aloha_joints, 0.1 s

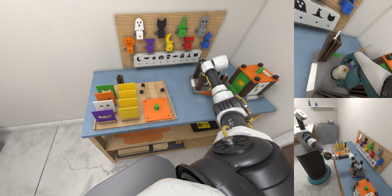R joints 29 51 53 22 -62 42, 433 -739 72, 1 2 -100, 43 -90 -1, 51, tips 15 13 125, 24 80 126, 7 79 125, -10 41 61, -22 40 55. Torso joints 346. Base. Head -29 49. Camera 77 -44 642, 55 -31 -77, -48 -88 1
[0.501, 0.893, 0.921, 0.376, -1.073, 0.736, 0.53, 0.015, 0.013, 0.125, 0.024, 0.080, 0.126, 0.007, 0.079, 0.125, -0.010, 0.041, 0.061, -0.022, 0.040, 0.055, 0.346, 0.000, 0.000, 0.000, -0.499, 0.851]

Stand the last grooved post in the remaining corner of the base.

[0.493, 0.919, 0.967, 0.397, -1.114, 0.743, 0.53, 0.015, 0.014, 0.125, 0.023, 0.079, 0.126, 0.006, 0.080, 0.125, -0.010, 0.039, 0.064, -0.022, 0.040, 0.058, 0.346, 0.000, 0.000, 0.000, -0.500, 0.848]
